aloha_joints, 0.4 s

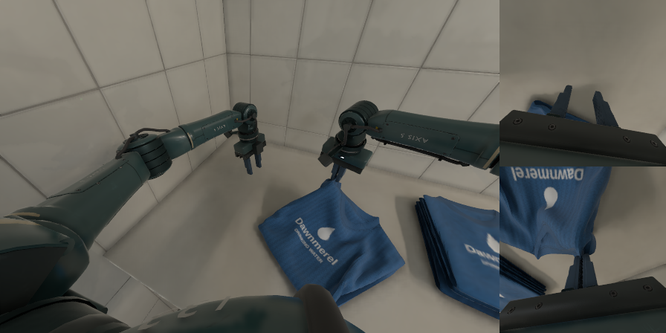R joints 96 20 -102 75 -93 80 -99, 573 -105 963, 17 -8 -98, 43 90 0, 3. L joints 75 23 -72 55 -99 88 -86, 600 167 907, -3 -17 -99, 91 -42 5, 40. Torso joints 403. Base. Head 18 40. Camera 110 26 1340, 73 24 -64, 31 -95 0
[1.313, 0.402, -1.258, 0.958, -1.724, 1.540, -1.493, 0.36, 1.684, 0.350, -1.787, 1.315, -1.615, 1.393, -1.720, 0.03, 0.403, 0.000, 0.000, 0.000, 0.313, 0.699]

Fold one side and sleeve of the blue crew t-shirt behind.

[1.312, 0.403, -1.258, 0.959, -1.724, 1.540, -1.492, 0.36, 1.692, 0.361, -1.787, 1.349, -1.615, 1.400, -1.687, 0.01, 0.403, 0.000, 0.000, 0.000, 0.311, 0.700]
